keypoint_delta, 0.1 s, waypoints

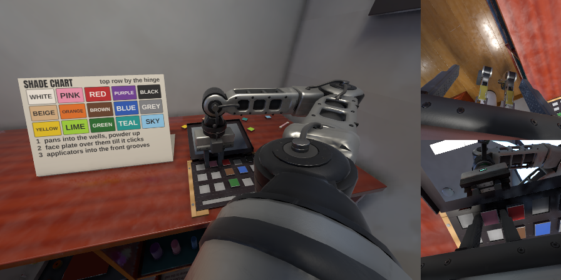R 11 330 347, 0 100 0, 98 0 19, 33. L -422 97 -16, 0 100 0, 50 0 87, 110. Base. Head -60 34. Camera 350, 0 57 82, 100 0 0

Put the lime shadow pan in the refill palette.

R499470500502500499502500501 B500500500 E501500
